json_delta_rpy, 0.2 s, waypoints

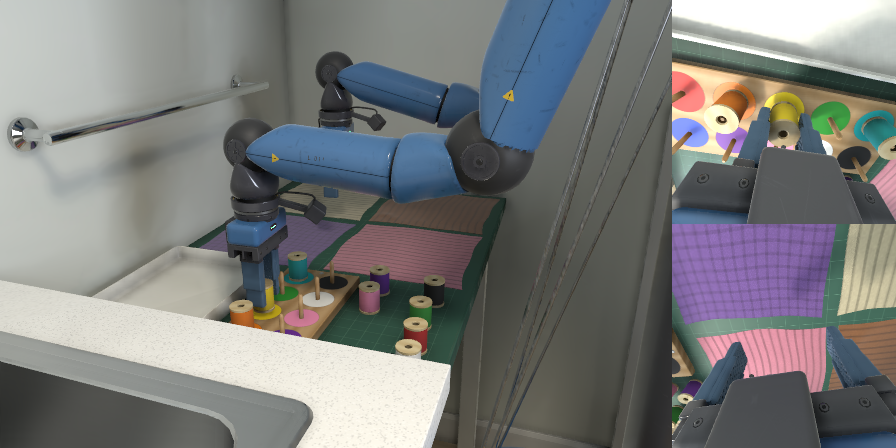R 487 -226 112, 0 0 -100, 0 -100 0, 94. L 503 144 49, 0 0 -100, -9 -100 0, 32. Base. Camera 180 846 437, 26 -90 -35, -96 -27 -3

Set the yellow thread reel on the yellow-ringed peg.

{"left": {"position": {"x": 0.2, "y": 0.0, "z": -4.3}, "grip": 0.29}, "base": {"forward": -0.1, "left": 0.0, "turn_left": 0.0}}
